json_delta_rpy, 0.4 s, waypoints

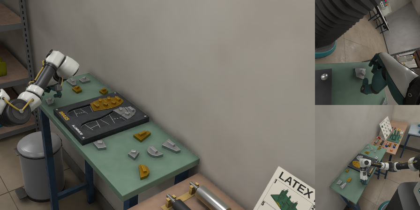R 442 -258 34, 30 17 -94, -33 94 6, 26, tips 16 18 106, 16 75 108, 6 43 74, -10 40 66, -21 39 59. Base. Camera -680 -1198 829, 81 29 -50, 37 -92 7

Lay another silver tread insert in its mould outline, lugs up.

{"arm": {"position": {"x": 1.7, "y": -0.8, "z": -2.6}, "grip": 0.25, "thumb": {"thumb_x": 0.5, "thumb_y": 2.0, "thumb_z": 0.0}, "index": {"index_x": 0.4, "index_y": -2.6, "index_z": 0.0}, "middle": {"middle_x": 0.0, "middle_y": 0.0, "middle_z": 0.1}, "ring": {"ring_x": -0.1, "ring_y": -0.1, "ring_z": 0.1}, "little": {"little_x": 0.3, "little_y": 0.0, "little_z": 0.0}}, "base": {"forward": -0.1, "left": -0.2, "turn_left": 0.0}}
